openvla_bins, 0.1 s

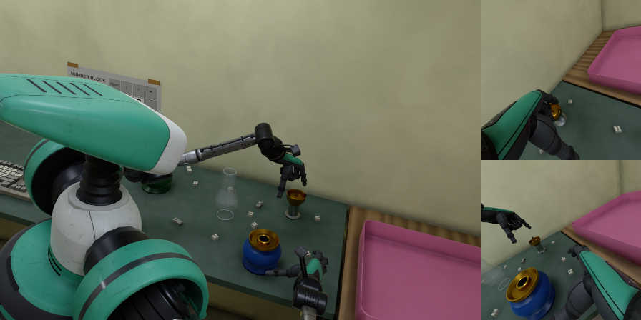R 136 281 1112, -52 3 86, 84 -18 51, 96, tips 15 -36 106, 21 130 107, 4 130 108, -13 131 105, -30 123 86. L 165 90 1285, 5 94 35, -74 27 -62, 72, tips 15 12 123, 15 -106 124, 6 -44 74, -10 -40 66, -22 -39 59. Base. Camera 868, 11 -86 -49

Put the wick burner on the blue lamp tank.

128 128 128 128 128 128 255 128 128 128 128 128 128 128 128 128 128 128 128 128 128 128 135 118 140 136 118 131 192 128 128 128 128 128 128 128 128 128 128 128 128 128 128 128 128 128 128
